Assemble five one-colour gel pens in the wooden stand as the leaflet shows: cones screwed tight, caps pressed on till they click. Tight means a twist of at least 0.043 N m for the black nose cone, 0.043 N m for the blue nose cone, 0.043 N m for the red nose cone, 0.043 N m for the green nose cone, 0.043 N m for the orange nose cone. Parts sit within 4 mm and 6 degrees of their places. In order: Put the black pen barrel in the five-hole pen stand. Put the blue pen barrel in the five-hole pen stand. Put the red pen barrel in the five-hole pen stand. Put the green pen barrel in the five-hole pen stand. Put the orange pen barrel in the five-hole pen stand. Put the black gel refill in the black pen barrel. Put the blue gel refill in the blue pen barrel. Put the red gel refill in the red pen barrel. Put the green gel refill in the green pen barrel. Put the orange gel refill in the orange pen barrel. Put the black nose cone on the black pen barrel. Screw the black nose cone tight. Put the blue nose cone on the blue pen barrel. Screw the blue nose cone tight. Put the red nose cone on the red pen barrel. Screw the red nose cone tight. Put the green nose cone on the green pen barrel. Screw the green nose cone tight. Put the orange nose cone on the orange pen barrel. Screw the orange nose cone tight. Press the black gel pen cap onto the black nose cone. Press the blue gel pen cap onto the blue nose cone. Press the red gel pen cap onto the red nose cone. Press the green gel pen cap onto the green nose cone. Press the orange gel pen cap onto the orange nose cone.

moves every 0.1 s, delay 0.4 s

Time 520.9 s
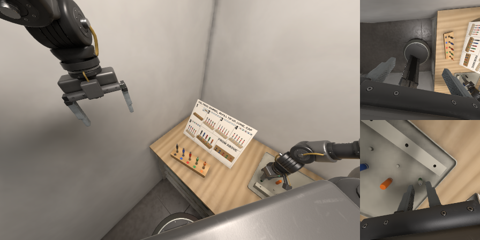C546 R621687312500600500400500494028e646565290 L445565317504600492588500547110e396487278

hold
R499501499
hold
R500500500500500500480
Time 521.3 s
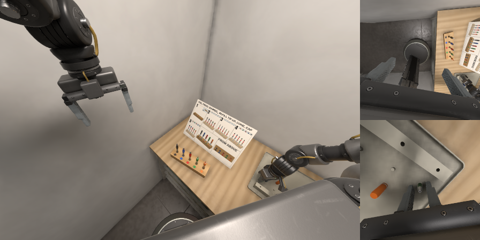C546 R621695312500600500400500494028e643570293 L445565317504600492588500547110e396487278

hold
hold
hold
hold
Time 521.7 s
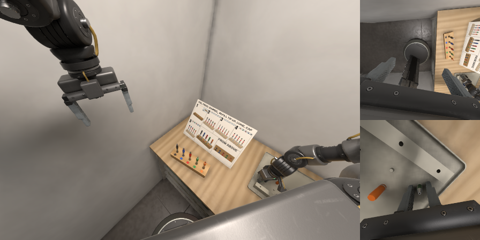C546 R620696312500600500400500494028e643571293 L445565317504600492588500547110e396487278

hold
hold
hold
R500491499
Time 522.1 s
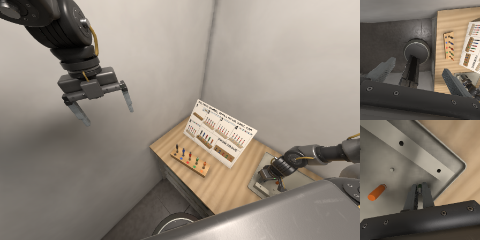C546 R621696312500600500400500494011e643571293 L445565317504600492588500547110e396487278

R498482500500499500500
R492473502500491500500
R484470504500482500500
R473471506500475500500
R465475508499472500500
R459477511499470500500
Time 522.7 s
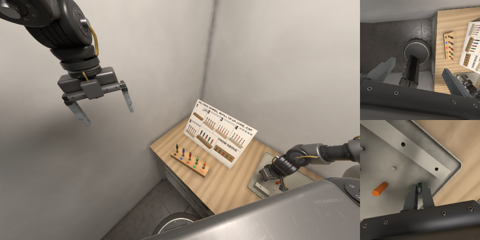C546 R619690312500600500401500489011e645567290 L445565317504600492588500547110e396487278

R456479511500470500500
R456481511500471500500
R454482511500471500500e480503535
R454483511499471500500
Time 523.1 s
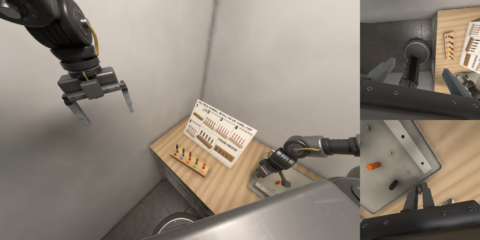C546 R606679315500600500412500453011e644565293 L445565317504600492588500547110e396487278

R453483511500471500500
R452483511500470500500
R453483511500471500500
R453484512500471500500
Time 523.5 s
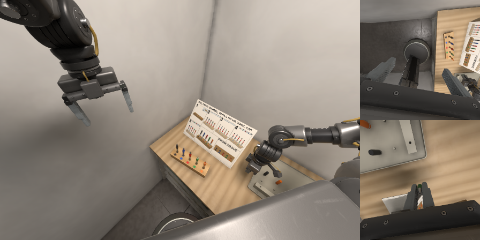C546 R588671320500600500438500422011e637566306 L445565317504600492588500547110e396487278

R453485511500471500500
R453486511500471499500e455495538
R452486511500471499500e451493536
R453487511499471500500e452493530
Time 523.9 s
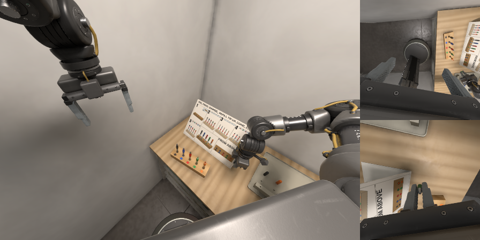C546 R569664324500600500475500403011e623567321 L445565317504600492588500547110e396487278

R454488511499472500500e454491526
R455490511500471500500e452486524
R455492511501470501500e452483521
R458496510500471501500
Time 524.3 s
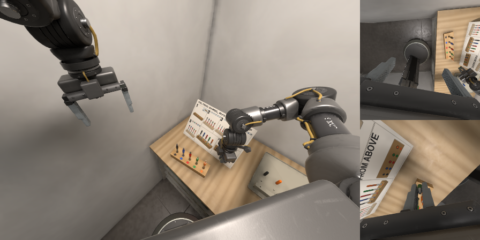C546 R550659329500600500517500401011e604565336 L445565317504600492588500547110e396487278

R462501509500472500500
R472509507500477500500
R483514504500483500500
R493511502500490501500
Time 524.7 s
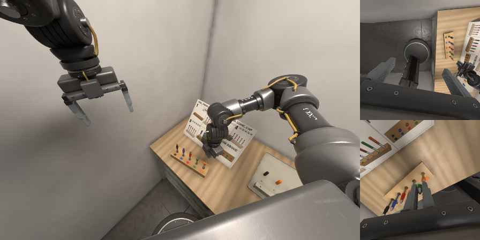C546 R532655334500600500555500416011e585559344 L445565317504600492588500547110e396487278

R498504500
hold
R500500499
R500500500
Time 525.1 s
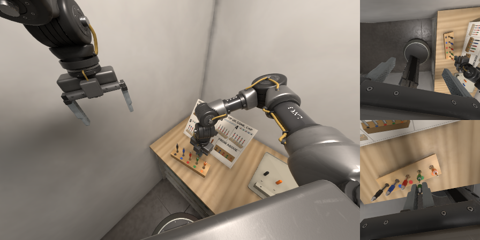C546 R524659336500600500574500433011e577561346 L445565317504600492588500547110e397487278

R500503500500500499500
R501509500501500499500
R501515500501500499500
R500518500
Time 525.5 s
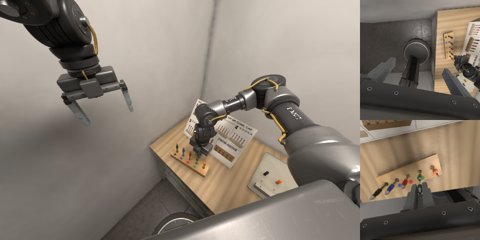C546 R523659336499600500575500434011e576562346 L445565317504600492588500547110e396487278

R500516500
R500511500
R500506500
R500505500
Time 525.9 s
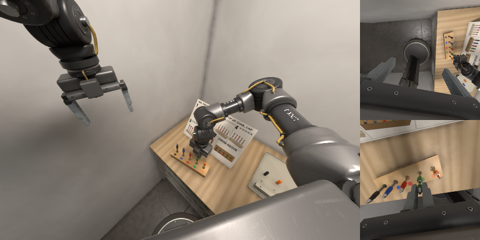C546 R524665336501600501575500434011e575566346 L445565317504600492588500547110e396487278

R500504500
hold
R500500500
hold
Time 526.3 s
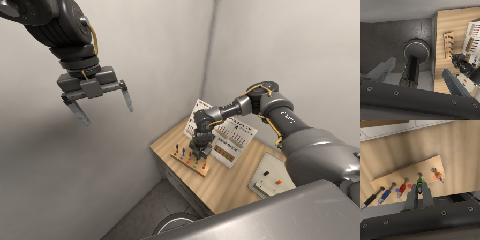C546 R524668336501600501575500434011e575569346 L445565317504600492588500547110e396487278

hold
R500500500500523500500
R500500500500545500500
R500500500500557500500
R500501499500558500500e502506498
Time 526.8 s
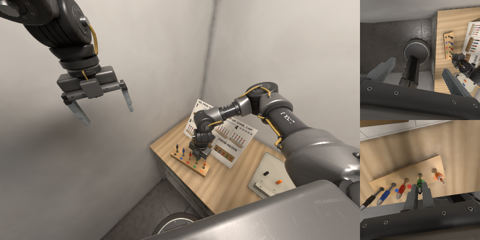C546 R523669336501600501575500434011e575569346 L445565317504600492588500547110e396487278

R500500499500558500500
R500500499500558500500
R500500499500558500500
R500500499500558499500e501505499
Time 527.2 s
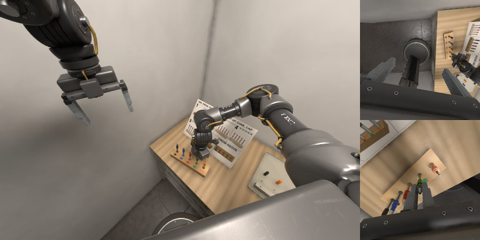C546 R523669336501600500524500403011e576572345 L445565317504600492588500547110e396486278

R500500499500559500500e498497501
R500500499500558500500
R500500499499558500500e502502499
R500500500499558500500
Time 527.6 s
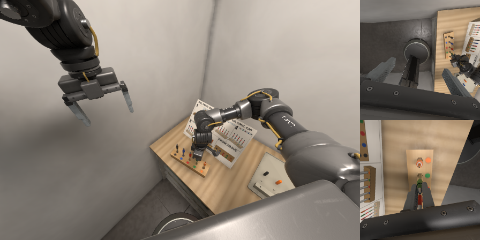C546 R523669336501600500446500416011e577575344 L445565317504600492588500547110e396487278

R500500500499559500500e501499500
R500500499500559500500e499496501
R500500499500558500500
R500500499500558500500
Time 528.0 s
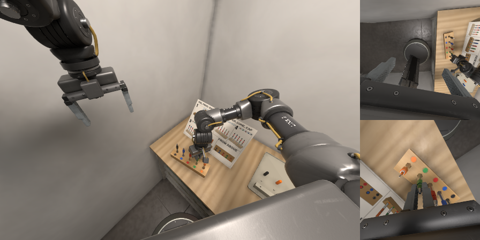C546 R524669336500600499404500472011e578575344 L445565317504600492588500547110e396487278

R500500500499559500500e502503499
R499500500499559500500e498497501
R500500500500559500500
R499500499500558500500e501503499
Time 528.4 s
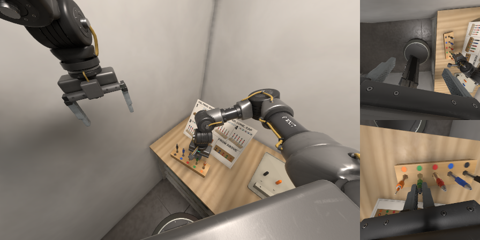C546 R524669336499600500420500559011e579576343 L445565317504600492588500547110e396487278

R500500499500558500500e501501500
R500500500499557500500e498497501
R500500500499558500500e499498501
R500500500500555500500
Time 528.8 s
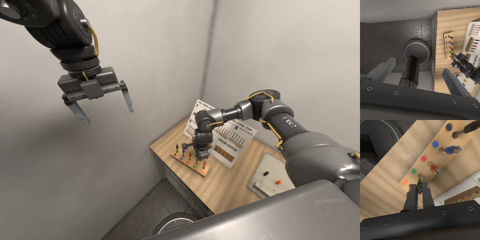C546 R523670336499600500489500599011e579576343 L445565317504600492588500547110e396487278

R500500499500536500500
hold
hold
hold
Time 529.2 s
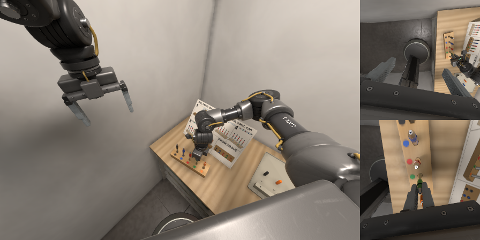C546 R523669336499600500557500582011e578575343 L445565317504600492588500547110e396487278

R500500500500500500514
R500500500500500500508
hold
hold
R500500500500488500500
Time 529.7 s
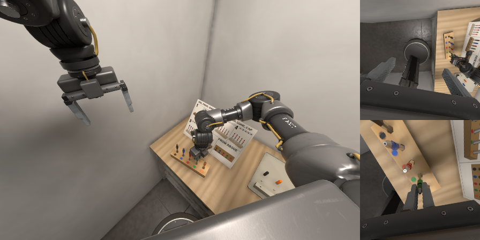C546 R523669336500600501580500560011e579576343 L445565317504600492588500547110e396487278

R500500500500466500500e498493502
R500500500500449500500
R499499500500443500500
R500500499500443500500
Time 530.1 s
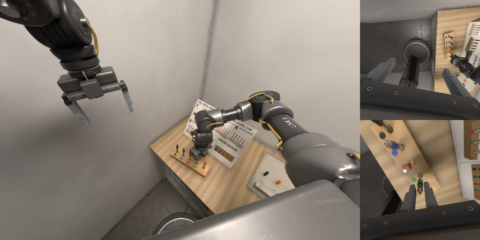C546 R524669336500600501576500565019e579576343 L445565317504600492588500547110e396487278

R500500499500441500500e497493502
R500500500500442500500
R500499500500441500500e496490503
R500500500500441500500
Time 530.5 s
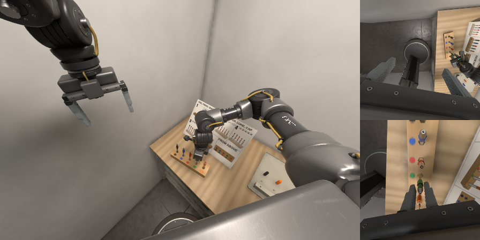C546 R523670336499600500512500599019e578574344 L445565317504600492588500547110e396487278

R500500500500442500500
R500500500500442500500e494492502
R500500499500442500500
R500499500500442500500
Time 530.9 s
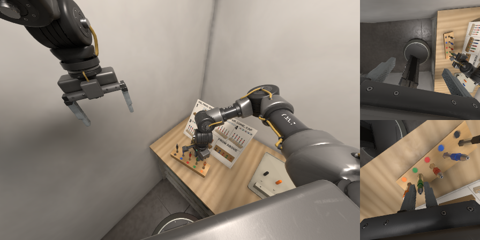C546 R524669336500600500435500576019e576570345 L445565317504600492588500547110e396487278

R500500500499442500500e494489503
R500500500500442500500
R500500500500442500500
R500499499500441500500
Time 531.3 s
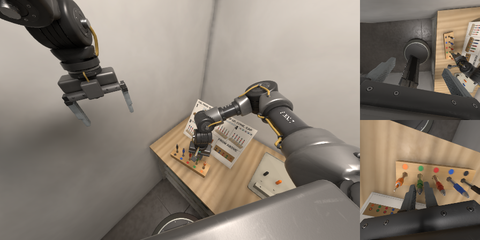C546 R523670335500600499400500505019e574568346 L445565317504600492588500547110e396487278

R500499500500442500500
R500500500500442500500e499497501
R501500500500442500500
R500500500499442500500
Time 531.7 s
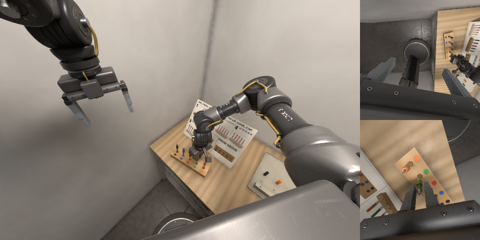C546 R524670336501600499428500430019e571564347 L445565317504600492588500547110e396487278

R500500500500442500500e501500500
R500500500500442500500e505505499
R500500500500442500500
R500500501500454500500
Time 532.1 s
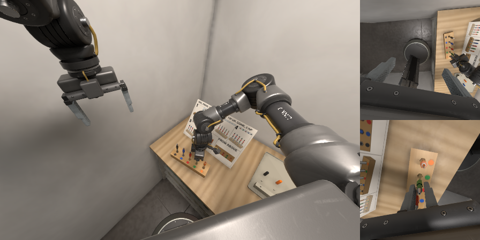C546 R523669336501600500502500400019e569562347 L445565317504600492588500547110e396487278

R500500500500476500500
R500499500500493500500
hold
R500500500500500500489
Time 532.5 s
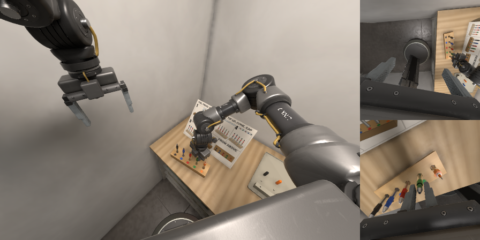C546 R523670336501600501571500429019e570563347 L445565317504600492588500547110e396487278

hold
hold
hold
R500500500500512500500
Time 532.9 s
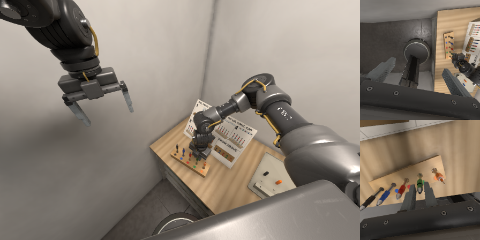C546 R524670336501600501575500434019e570562347 L445565317504600492588500547110e396487278

R500500500500534500497e503502500
R500500500500551500500
R500500499500558500500
R500500499500558500500
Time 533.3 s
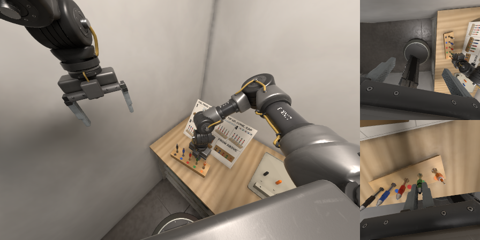C546 R523670336501600501574500433011e570563347 L445565317504600492588500547110e396487278

R500500499500558500500
R500500499500558500500e504508498
R500500499500558500500
R500500500500558500500
